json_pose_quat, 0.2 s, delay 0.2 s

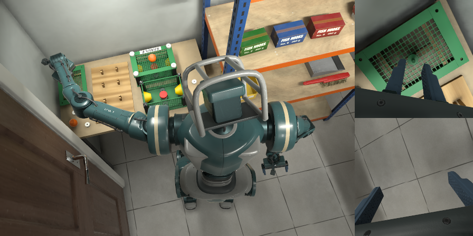R 56 -375 435, -29 -25 -92, -7 97 -24, 110. L 451 713 885, 14 19 -97, 84 -54 1, 28. Base. Camera -342 98 2205, 39 4 -92, -1 -100 -5
{"right": {"position": [0.056, -0.375, 0.435], "rotation": [0.151, 0.015, -0.980, 0.125], "gripper": 0.110}, "left": {"position": [0.451, 0.713, 0.885], "rotation": [0.051, -0.870, -0.478, -0.108], "gripper": 0.028}, "base": [0.000, 0.000, 0.000]}

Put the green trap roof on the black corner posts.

{"left": {"position": [0.452, 0.714, 0.877], "rotation": [0.052, -0.870, -0.477, -0.110]}}
